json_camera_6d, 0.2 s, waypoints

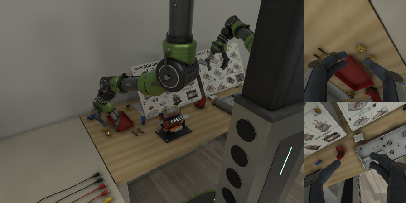R 368 -196 1149, 3 87 50, 98 -12 15, 65, tips 0 -42 145, 12 40 146, -12 40 146. L -207 112 977, 14 81 56, -97 -1 25, 38, tips 0 28 145, 12 -27 147, -12 -27 146. Base. Camera 1421, -3 -87 -50
{"right": {"position": [0.368, -0.196, 1.149], "rotation": [-0.187, -0.482, 0.856, 0.982, -0.121, 0.146], "gripper": 0.065, "thumb": [0.000, -0.042, 0.145], "index": [0.012, 0.040, 0.146], "middle": [-0.012, 0.040, 0.146]}, "left": {"position": [-0.207, 0.112, 0.977], "rotation": [-0.210, 0.580, -0.787, -0.967, -0.006, 0.253], "gripper": 0.038, "thumb": [0.000, 0.028, 0.145], "index": [0.012, -0.027, 0.147], "middle": [-0.012, -0.027, 0.146]}, "base": [0.000, 0.000, 0.000]}

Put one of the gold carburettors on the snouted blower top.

{"right": {"position": [0.368, -0.196, 1.149], "rotation": [-0.187, -0.483, 0.856, 0.982, -0.121, 0.146], "gripper": 0.065, "thumb": [0.000, -0.042, 0.145], "index": [0.012, 0.041, 0.146], "middle": [-0.012, 0.040, 0.146]}, "left": {"position": [-0.219, 0.120, 0.969], "rotation": [-0.396, 0.467, -0.791, -0.918, -0.172, 0.358], "gripper": 0.038, "thumb": [0.000, 0.028, 0.145], "index": [0.012, -0.028, 0.146], "middle": [-0.012, -0.027, 0.146]}, "base": [0.000, 0.000, 0.000]}
